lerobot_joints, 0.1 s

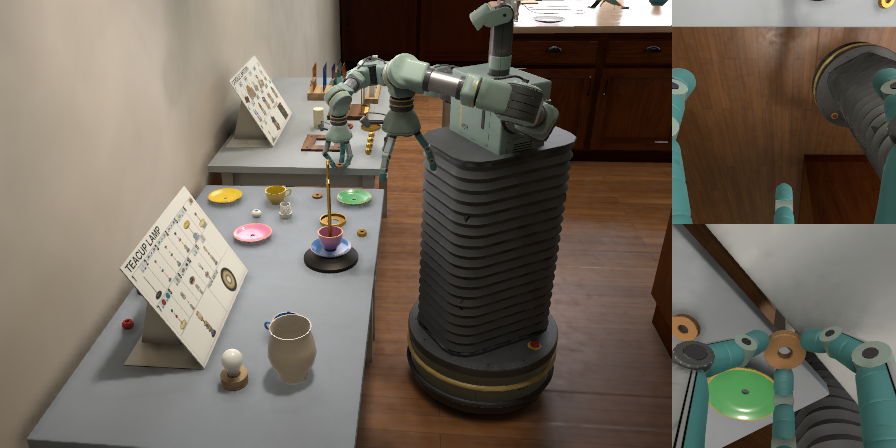R joints 85 72 -91 118 -127 103 22, 399 -378 825, 0 -1 -100, -99 15 0, 31, tips 0 -23 146, 21 12 146, -21 12 146. L joints 122 42 -102 89 -110 124 -86, 503 258 1071, 0 0 -100, 0 -100 0, 142, tips 0 82 147, 71 -41 147, -71 -41 147. Torso joints 278. Base. Camera 1242 1590 1704, -34 -82 -47, -92 40 -3
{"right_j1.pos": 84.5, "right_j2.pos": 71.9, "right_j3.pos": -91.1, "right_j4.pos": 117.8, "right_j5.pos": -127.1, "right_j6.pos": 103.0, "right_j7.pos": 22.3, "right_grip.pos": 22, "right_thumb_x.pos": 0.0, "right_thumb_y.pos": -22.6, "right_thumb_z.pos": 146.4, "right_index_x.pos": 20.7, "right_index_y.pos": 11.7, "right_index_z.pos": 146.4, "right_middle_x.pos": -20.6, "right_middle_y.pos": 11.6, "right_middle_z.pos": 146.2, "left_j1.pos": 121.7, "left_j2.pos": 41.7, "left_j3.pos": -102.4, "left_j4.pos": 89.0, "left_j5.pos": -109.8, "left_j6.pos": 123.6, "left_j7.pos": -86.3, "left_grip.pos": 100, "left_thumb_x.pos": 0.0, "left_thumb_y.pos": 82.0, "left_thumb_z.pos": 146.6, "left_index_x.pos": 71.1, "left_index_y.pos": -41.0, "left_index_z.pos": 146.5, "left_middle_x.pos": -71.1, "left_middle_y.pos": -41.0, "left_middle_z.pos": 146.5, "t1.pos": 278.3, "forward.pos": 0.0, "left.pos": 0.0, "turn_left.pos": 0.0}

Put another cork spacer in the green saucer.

{"right_j1.pos": 81.9, "right_j2.pos": 64.0, "right_j3.pos": -90.2, "right_j4.pos": 121.0, "right_j5.pos": -129.6, "right_j6.pos": 103.3, "right_j7.pos": 33.4, "right_grip.pos": 11, "right_thumb_x.pos": 0.0, "right_thumb_y.pos": -14.9, "right_thumb_z.pos": 143.4, "right_index_x.pos": 10.3, "right_index_y.pos": 5.5, "right_index_z.pos": 141.4, "right_middle_x.pos": -11.4, "right_middle_y.pos": 5.9, "right_middle_z.pos": 142.2, "left_j1.pos": 121.7, "left_j2.pos": 41.7, "left_j3.pos": -102.4, "left_j4.pos": 89.0, "left_j5.pos": -109.8, "left_j6.pos": 123.6, "left_j7.pos": -86.3, "left_grip.pos": 100, "left_thumb_x.pos": 0.0, "left_thumb_y.pos": 82.0, "left_thumb_z.pos": 146.6, "left_index_x.pos": 71.1, "left_index_y.pos": -41.0, "left_index_z.pos": 146.5, "left_middle_x.pos": -71.1, "left_middle_y.pos": -41.0, "left_middle_z.pos": 146.5, "t1.pos": 278.3, "forward.pos": 0.1, "left.pos": 0.0, "turn_left.pos": 0.0}
